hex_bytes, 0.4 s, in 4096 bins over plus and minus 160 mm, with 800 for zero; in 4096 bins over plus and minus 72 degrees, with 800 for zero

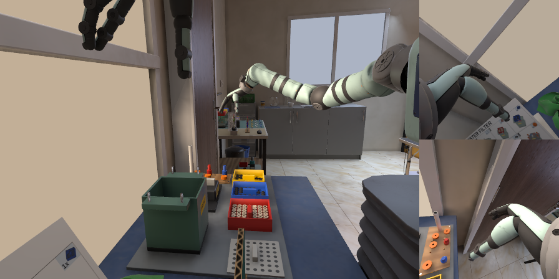R 81 128 1138, -29 92 -26, -64 1 76, 81, tips 13 -10 103, 20 89 104, 5 90 105. L -71 -32 277, -34 94 5, 93 34 -14, 81, tips 13 10 103, 18 -89 104, 3 -90 105. Base. Camera 413, -1 22 98, 100 4 0

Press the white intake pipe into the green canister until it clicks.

C4B95FAE288073F7F40008008008008008008008008008007FE7FC804800800800000800800800800800800800800800800800800
